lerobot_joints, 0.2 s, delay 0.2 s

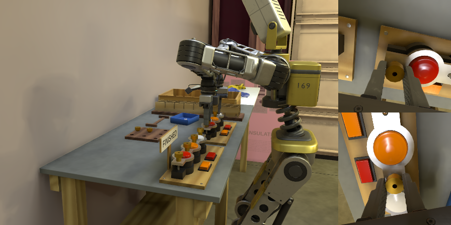R joints 110 36 -113 133 -85 71 -2, 295 -108 92, 0 0 -100, 100 8 0, 25. L joints 106 30 -109 130 -86 73 94, 298 82 89, 0 0 -100, -4 -100 0, 26. Torso joints 410. Base. Camera 65 1339 417, 30 -93 -22, -95 -31 0
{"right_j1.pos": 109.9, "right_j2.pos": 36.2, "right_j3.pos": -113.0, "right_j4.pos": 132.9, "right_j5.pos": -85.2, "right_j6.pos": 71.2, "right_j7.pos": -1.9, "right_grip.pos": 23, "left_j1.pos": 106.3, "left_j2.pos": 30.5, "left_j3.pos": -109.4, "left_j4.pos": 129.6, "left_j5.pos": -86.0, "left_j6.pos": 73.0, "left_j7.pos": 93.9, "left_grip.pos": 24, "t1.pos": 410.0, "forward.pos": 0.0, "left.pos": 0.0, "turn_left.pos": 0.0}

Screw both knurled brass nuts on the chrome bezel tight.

{"right_j1.pos": 111.4, "right_j2.pos": 35.7, "right_j3.pos": -114.6, "right_j4.pos": 133.1, "right_j5.pos": -84.9, "right_j6.pos": 69.7, "right_j7.pos": 51.0, "right_grip.pos": 20, "left_j1.pos": 105.1, "left_j2.pos": 30.5, "left_j3.pos": -108.4, "left_j4.pos": 129.5, "left_j5.pos": -86.6, "left_j6.pos": 74.1, "left_j7.pos": 41.8, "left_grip.pos": 20, "t1.pos": 410.3, "forward.pos": 0.0, "left.pos": -0.1, "turn_left.pos": 0.0}
